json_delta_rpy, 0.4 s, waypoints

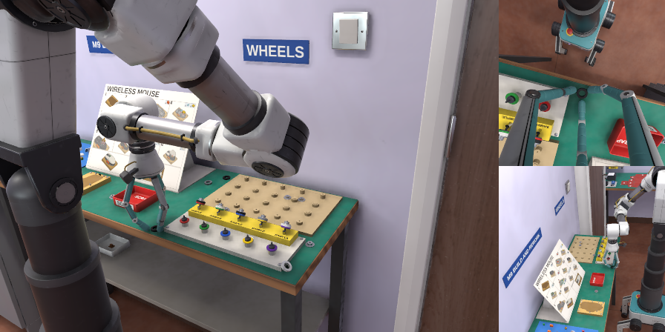R 284 95 14, 0 0 -100, 18 98 0, 27, tips 0 -20 199, 17 10 200, -17 10 199. Camera -268 -622 545, 73 55 -40, 58 -81 -5

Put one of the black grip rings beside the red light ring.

{"arm": {"position": {"x": -0.4, "y": -0.1, "z": -1.3}, "rotation": {"roll": 0.7, "pitch": -0.2, "yaw": 0.5}, "grip": 0.10, "thumb": {"thumb_x": 0.0, "thumb_y": 5.0, "thumb_z": 0.0}, "index": {"index_x": -5.0, "index_y": -3.0, "index_z": 0.0}, "middle": {"middle_x": 4.0, "middle_y": -2.0, "middle_z": 0.0}}}
